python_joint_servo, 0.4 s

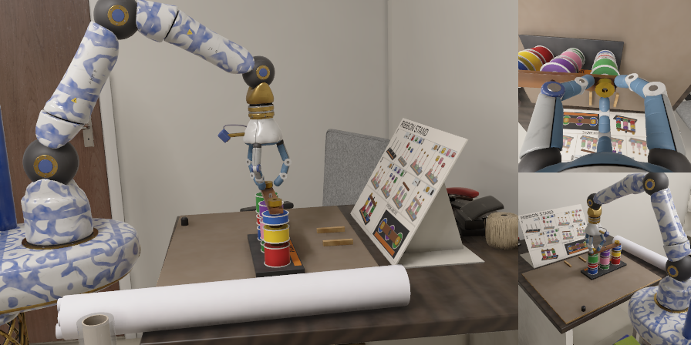R joints 13 23 8 97 -4 59 -51, 524 -56 163, 1 -1 -100, 67 74 0, 36, tips 0 -26 147, 22 13 146, -22 13 147. Torso joints 528. Base. Camera 68 -1286 449, 33 92 -20, 94 -35 -5
arm.servo_j([0.224, 0.410, 0.140, 1.698, -0.076, 1.023, -0.896])
arm.gripper.move(0.036)
arm.move_thumb(0.000, -0.026, 0.147)
arm.move_index(0.022, 0.013, 0.146)
arm.move_middle(-0.022, 0.013, 0.147)
torso.move(0.528)
base.move(0.000, 0.000, 0.000)

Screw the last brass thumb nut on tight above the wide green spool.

arm.servo_j([0.359, 0.429, 0.315, 1.690, -0.161, 1.038, -1.721])
arm.gripper.move(0.030)
arm.move_thumb(0.000, -0.021, 0.147)
arm.move_index(0.020, 0.011, 0.147)
arm.move_middle(-0.019, 0.011, 0.147)
